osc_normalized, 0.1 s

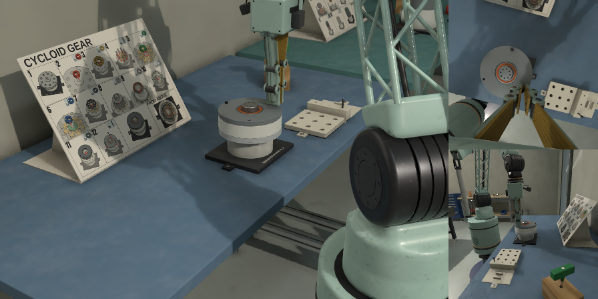R -187 -561 138, 0 0 -100, -89 -46 0, 7. Base. Camera 691 471 653, -52 -74 -44, -81 58 -2

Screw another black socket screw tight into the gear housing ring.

[0.000, 0.000, 0.000, 0.000, 0.000, -0.241, 1.00, 0.000, 0.000, 0.000]
